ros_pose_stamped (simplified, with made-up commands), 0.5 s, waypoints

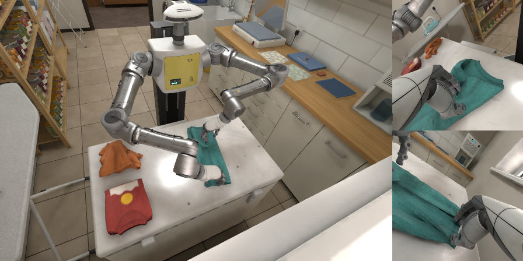R 732 -85 37, 3 15 -99, 23 96 15, 31, tips 15 27 134, 25 74 135, 6 74 135, -11 74 131. L 496 26 48, 2 10 -99, 23 97 10, 30, tips 15 -28 134, 24 -73 135, 7 -74 135, -11 -74 131. Base. Camera 1039 -381 829, -58 33 -74, 41 91 9
right_pose: {position: {x: 0.7318, y: -0.0847, z: 0.0368}, orientation: {x: 0.117, y: 0.990, z: 0.075, w: 0.008}}
right_gripper: {position: 0.0306}
right_thumb: {thumb_x: 0.0148, thumb_y: 0.0275, thumb_z: 0.1342}
right_index: {index_x: 0.0248, index_y: 0.0743, index_z: 0.1349}
right_middle: {middle_x: 0.0063, middle_y: 0.0742, middle_z: 0.1350}
right_ring: {ring_x: -0.0112, ring_y: 0.0741, ring_z: 0.1311}
left_pose: {position: {x: 0.4965, y: 0.0264, z: 0.0483}, orientation: {x: 0.118, y: 0.992, z: 0.051, w: 0.005}}
left_gripper: {position: 0.0296}
left_thumb: {thumb_x: 0.0148, thumb_y: -0.0276, thumb_z: 0.1342}
left_index: {index_x: 0.0244, index_y: -0.0733, index_z: 0.1352}
left_middle: {middle_x: 0.0065, middle_y: -0.0735, middle_z: 0.1349}
left_ring: {ring_x: -0.0112, ring_y: -0.0742, ring_z: 0.1314}
base: {forward: 0.0000, left: 0.0000, turn_left: 0.000}

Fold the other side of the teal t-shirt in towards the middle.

right_pose: {position: {x: 0.7398, y: -0.0495, z: 0.0407}, orientation: {x: 0.117, y: 0.990, z: 0.076, w: 0.009}}
right_gripper: {position: 0.0305}
right_thumb: {thumb_x: 0.0151, thumb_y: 0.0276, thumb_z: 0.1342}
right_ring: {ring_x: -0.0112, ring_y: 0.0738, ring_z: 0.1316}
left_pose: {position: {x: 0.5060, y: 0.0670, z: 0.0514}, orientation: {x: 0.118, y: 0.992, z: 0.052, w: 0.005}}
left_gripper: {position: 0.0300}
left_thumb: {thumb_x: 0.0149, thumb_y: -0.0277, thumb_z: 0.1342}
left_index: {index_x: 0.0244, index_y: -0.0734, index_z: 0.1352}
left_middle: {middle_x: 0.0065, middle_y: -0.0741, middle_z: 0.1347}
base: {forward: 0.0000, left: 0.0001, turn_left: 0.000}
